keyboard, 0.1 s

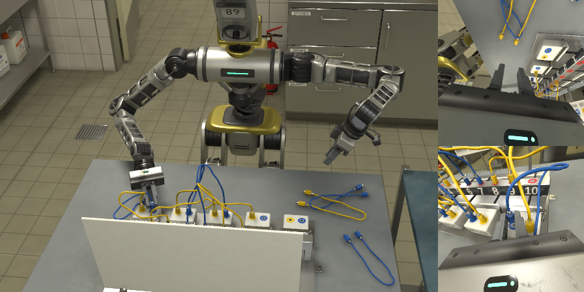R -258 1165 1364, 23 37 -90, -97 0 -25, 15. L 309 1037 1411, -45 88 15, -33 0 -94, 28. Base. Camera 1240, -2 57 82, 100 4 0

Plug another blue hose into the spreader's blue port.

R> f3 w1 x15
